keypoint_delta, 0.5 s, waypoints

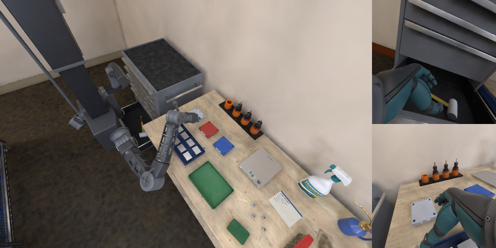R 58 837 648, -10 80 59, 100 9 4, 96, tips 15 -12 123, 21 106 124, 4 106 125, -13 107 122. L -641 1424 1088, 66 59 -47, -58 -1 -82, 47, tips 15 -16 124, 24 -78 125, 6 -78 125, -10 -40 67. Base. Camera 1846, 4 82 57, 100 -5 0

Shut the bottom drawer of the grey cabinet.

R501499499500501500500501500 L350518434554506560504506590t500500500i500500500m500500500r500500500
